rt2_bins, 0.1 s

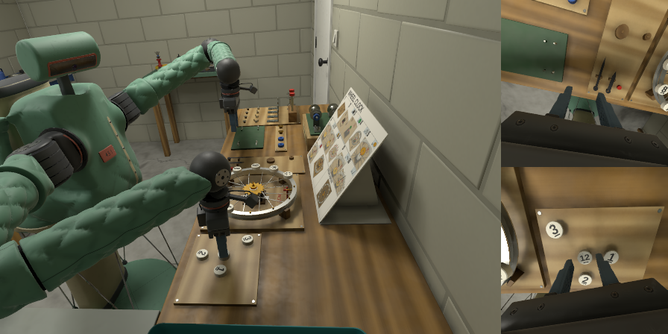R 613 -393 37, 0 0 -100, 23 -97 0, 42. L 572 165 129, 0 0 -100, 2 -100 0, 45. Base. Camera 780 -947 559, -13 87 -48, 99 10 -8

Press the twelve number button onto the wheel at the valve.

0 128 128 128 128 128 128 158 128 128 128 128 128 128 150 128 128 128
